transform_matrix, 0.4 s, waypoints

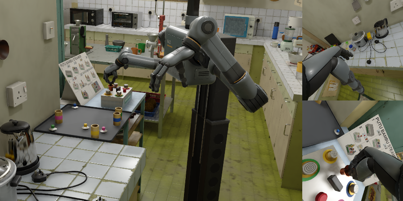R 261 -621 141, -12 -24 -96, 95 -32 -4, 3, tips 16 36 122, 24 52 123, 6 59 124, -14 43 56. L 380 473 457, 0 0 -100, -100 0 0, 96, tips 17 13 122, 29 -106 123, 6 -107 125, -18 -107 121. Base. Camera 879 1476 791, -38 -87 -33, -92 38 5
right matrix: 0.301 0.946 -0.121 0.261 0.915 -0.322 -0.243 -0.621 -0.269 -0.037 -0.962 0.141; gripper: 0.003; thumb: 0.016 0.036 0.122; index: 0.024 0.052 0.123; middle: 0.006 0.059 0.124; ring: -0.014 0.043 0.056
left matrix: 0.000 -1.000 0.000 0.380 -1.000 0.000 -0.001 0.473 0.001 0.000 -1.000 0.457; gripper: 0.096; thumb: 0.017 0.013 0.122; index: 0.029 -0.106 0.123; middle: 0.006 -0.107 0.125; ring: -0.018 -0.107 0.121
base: 0.000 0.000 0.000

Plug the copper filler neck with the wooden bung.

right matrix: 0.300 0.945 -0.126 0.260 0.917 -0.323 -0.234 -0.621 -0.262 -0.045 -0.964 0.129; gripper: 0.000; thumb: 0.021 0.066 0.108; index: 0.023 0.039 0.117; middle: 0.006 0.042 0.116; ring: -0.013 0.043 0.056
left matrix: 0.000 -1.000 0.000 0.381 -1.000 0.000 0.000 0.471 0.000 0.000 -1.000 0.458
